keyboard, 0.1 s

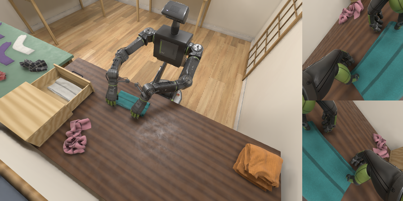R -222 860 562, 1 100 8, -17 8 -98, 38, tips 15 20 124, 21 74 125, 4 74 125, -13 74 121, -27 76 109. L -56 859 475, 6 100 6, 72 -8 69, 38, tips 15 -20 124, 21 -74 125, 4 -73 125, -12 -74 122, -27 -76 109. Base. Camera 886, 4 83 56, 100 -5 0

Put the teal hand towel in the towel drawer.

R> f1 w1 L> f1
